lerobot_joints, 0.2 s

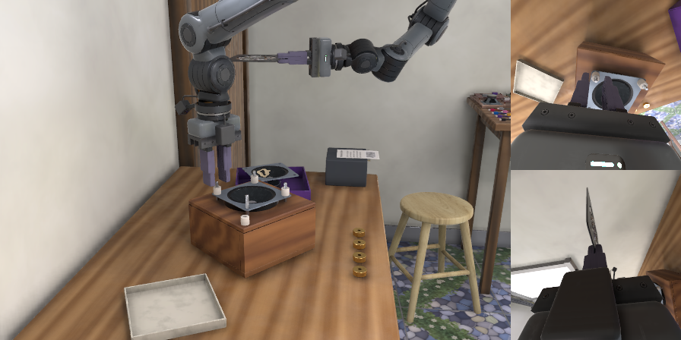R joints 20 43 -76 116 51 -18 117, 505 -100 345, 95 32 0, 0 0 -100, 1. L joints 71 34 -96 63 -68 -7 -97, 555 288 156, 0 0 -100, -59 -81 0, 26. Torso joints 609. Base. Camera 219 1211 508, 25 -91 -33, -97 -26 -2
{"right_j1.pos": 20.3, "right_j2.pos": 43.0, "right_j3.pos": -75.5, "right_j4.pos": 115.6, "right_j5.pos": 51.5, "right_j6.pos": -17.8, "right_j7.pos": 117.0, "right_grip.pos": 1, "left_j1.pos": 71.0, "left_j2.pos": 33.7, "left_j3.pos": -96.1, "left_j4.pos": 63.3, "left_j5.pos": -68.1, "left_j6.pos": -6.6, "left_j7.pos": -96.8, "left_grip.pos": 28, "t1.pos": 608.8, "forward.pos": 0.0, "left.pos": 0.0, "turn_left.pos": 0.0}

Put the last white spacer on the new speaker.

{"right_j1.pos": 20.3, "right_j2.pos": 42.9, "right_j3.pos": -75.6, "right_j4.pos": 115.6, "right_j5.pos": 51.6, "right_j6.pos": -17.7, "right_j7.pos": 116.8, "right_grip.pos": 0, "left_j1.pos": 71.6, "left_j2.pos": 40.1, "left_j3.pos": -95.2, "left_j4.pos": 71.5, "left_j5.pos": -69.5, "left_j6.pos": -7.8, "left_j7.pos": -95.3, "left_grip.pos": 28, "t1.pos": 608.8, "forward.pos": 0.1, "left.pos": 0.0, "turn_left.pos": 0.0}
